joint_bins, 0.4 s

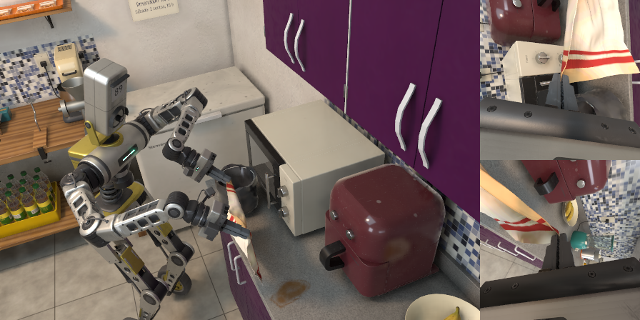R joints 94 37 -68 59 -104 53 -86, 727 -254 291, 83 26 -50, 48 15 87, 2. L joints 120 3 -102 86 -113 87 7, 549 -20 263, 79 19 -59, -57 -14 -81, 2. Torso joints 389. Camera 1153 -992 1163, -39 71 -59, 90 42 -10

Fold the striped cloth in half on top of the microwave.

153 125 132 131 127 150 139 10 153 152 144 131 136 127 90 0 128
